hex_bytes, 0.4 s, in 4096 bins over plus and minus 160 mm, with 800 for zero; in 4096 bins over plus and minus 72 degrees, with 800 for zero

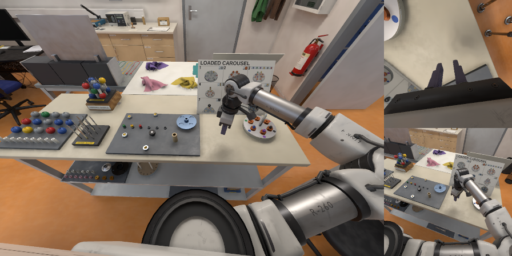R 151 454 390, 0 100 0, -39 0 -92, 26. Base. Camera 545, 0 75 66, 100 0 0

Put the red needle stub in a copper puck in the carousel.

3429097FD800800800C44800800800
